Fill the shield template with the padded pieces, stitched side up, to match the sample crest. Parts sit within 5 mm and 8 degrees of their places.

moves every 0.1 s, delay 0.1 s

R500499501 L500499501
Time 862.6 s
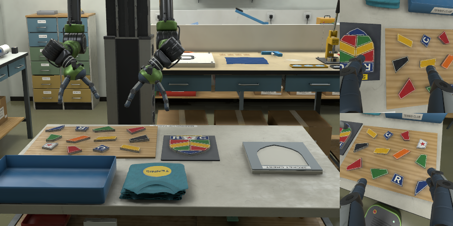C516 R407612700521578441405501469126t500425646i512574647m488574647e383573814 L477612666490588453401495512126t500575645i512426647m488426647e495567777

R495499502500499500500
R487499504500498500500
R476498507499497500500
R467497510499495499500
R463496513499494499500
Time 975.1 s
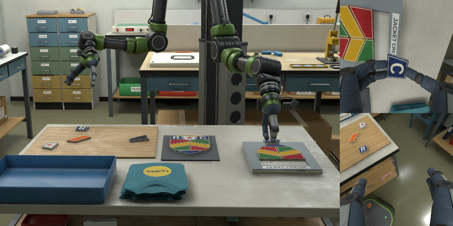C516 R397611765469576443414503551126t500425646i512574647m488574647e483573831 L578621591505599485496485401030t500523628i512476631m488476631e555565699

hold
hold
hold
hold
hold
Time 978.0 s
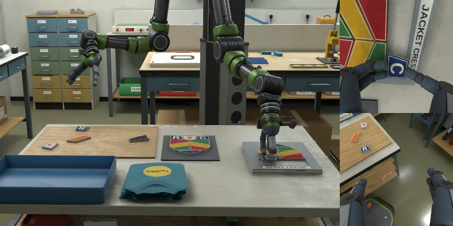C516 R399610764468576443414502551126t500425646i512574647m488574647e483573831 L578639600501600500497500400030t500523629i512477631m488477631e555565699

L500503503
L500502503
L500502503503500501500
L501502501505500502500
L500501500505500501500
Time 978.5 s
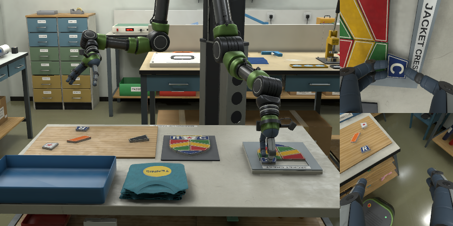C516 R399610765468576443414502551126t500425646i512574647m488574647e483573831 L578641601502600502497502400030t500523629i512477631m488477631e555565699

L499501500
L499500500501500500500
hold
hold
hold
hold
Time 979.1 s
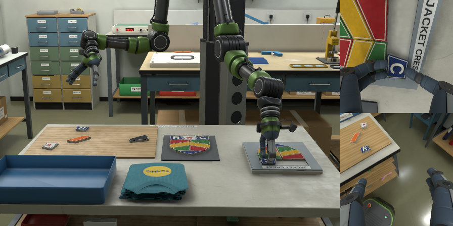C516 R399610765468576443414502551126t500425646i512574647m488574647e483573831 L578641600501600505497505400030t500523629i512477631m488477631e556563696

Lt500498499i500502499m500502499
Lt500499500i500501500m500501500
Lt500501500i500499500m500499500
Lt500503500i500497500m500497500
Lt500505500i500495500m500495500
Lt500505500
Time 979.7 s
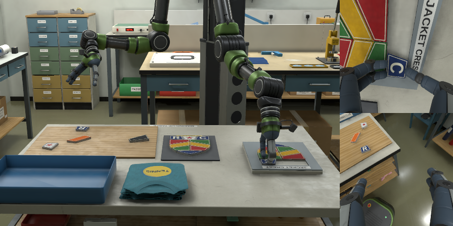C516 R399610764468576443414502551126t500425646i512574647m488574647e483573831 L578641600501600505497505400033t500525629i512475631m488475631e556563696

hold
hold
L500496502
L500491502
L497482501498501500500
L490471497493503500500
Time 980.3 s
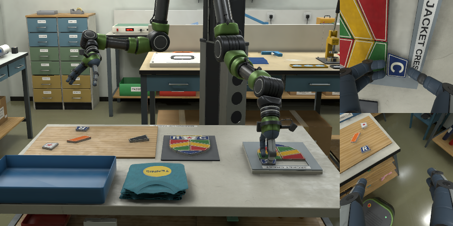C516 R399610764468576443414502551126t500425646i512574647m488574647e483573831 L578640600501600505497505400040t500529629i512472631m488472631e556563696

L478463494487507501500
L462460492482510502500
L448463490478513503500
L436469490477514504500
L431476491477514505500
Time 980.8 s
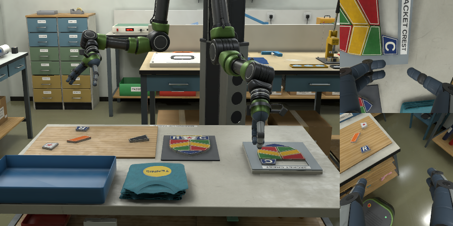C516 R399610765468576443414502551126t500425646i512574647m488574647e483573831 L567626597499599486486486402040t500529629i512472631m488472631e551568706

L427482493478514506500
L426487496480513507500
L425490500481512508500
L425492503483511509500
L425493507484509509500
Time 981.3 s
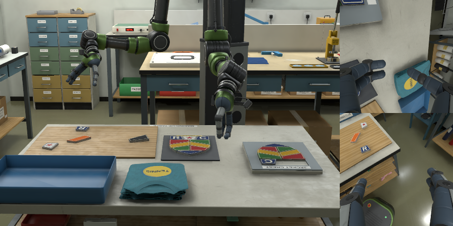C516 R399610764468576443414502551126t500425646i512574647m488574647e483573831 L535618593486590458470455416041t500529629i512472631m488472631e545571717

L427494510486507509500
L429495514488505508500
L433497517490504508500
L435497519492503508500
L438499522495501508500
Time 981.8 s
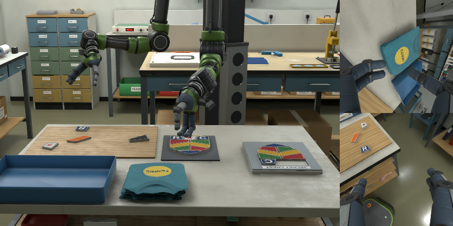C516 R399610765468576443414502551126t500425646i512574647m488574647e484573831 L503616596471577443468436430041t500529629i512472631m488472631e542572724

L439499524497500507500
L445499524498500506500
L457500521499499504500
L468500518500499503500
L473501517502499502500
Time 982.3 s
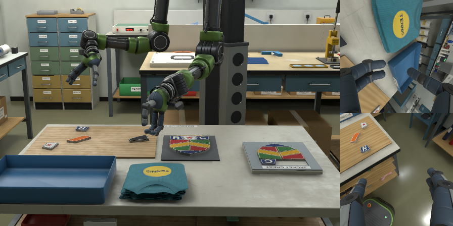C516 R399610765468576443414502551126t500425646i512574647m488574647e484573831 L478616605464570439475429434041t500529629i512472631m488472631e540573727

L474500517
L466502523504498501500
L455504532506498501500
L446507543509497501500
L442508550511497500500
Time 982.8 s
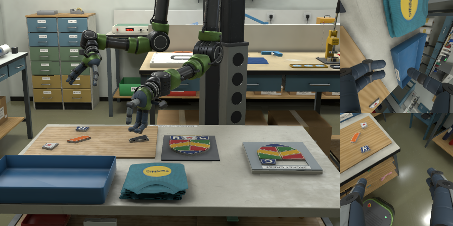C516 R399610765468576443414502551126t500425646i512574647m488574647e484573831 L464617614464572441478431431041t500529629i512472631m488472631e538573728

L443508555513497499500
L446508558515498498500
L449507561516498496500
L452505564517498495500
L454504566518499493500
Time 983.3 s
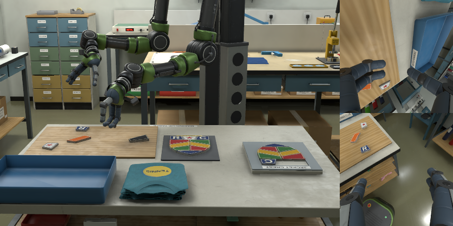C516 R399610765468576443414502551126t500425646i512574647m488574647e484573831 L439621637468582454480446418041t500529629i512472631m488472631e531572727

L457503568518499492500
L460503569518499491500
L463503570518498490500
L466506570518497489500
L469511569518497487500
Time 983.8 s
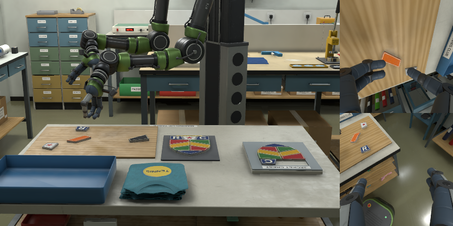C516 R399610765468576443414502551126t500425646i512574647m488574647e484573831 L421624667479595476478471407041t500529629i512472631m488472631e517569727

L475519562516497487500
L481525551513497488500
L489527535509498491500
L495525522506499494500
L500518510504500497500
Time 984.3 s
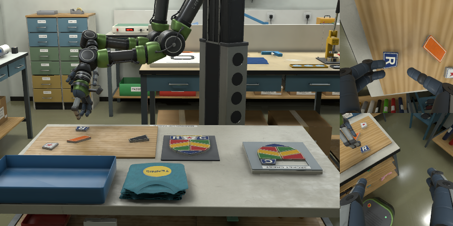C516 R399610765468576443414502551126t500425646i512574647m488574647e484573832 L410632692497600496479496402041t500529629i512472631m488472631e499561728

L501509504
L502502501501500500500
L501499500
hold
hold
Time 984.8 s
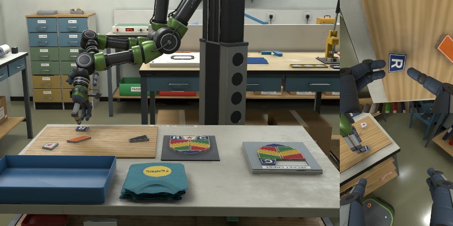C516 R399610765468576443414502551126t500425646i512574647m488574647e484573832 L410637695500600500479500402041t500529629i512472631m488472631e496559728

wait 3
L501499499
L502500499
hold
hold
L501499500
hold
hold
L500504500
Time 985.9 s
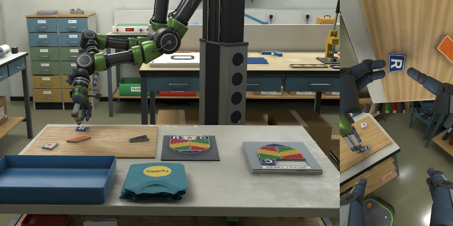C516 R399610765468576443414502551126t500425646i512574647m488574647e484573832 L410637695500600500479500402041t500529629i512472631m488472631e496559728

L499511499500499500500
L500515499
L500514499
L501511500
L501507500
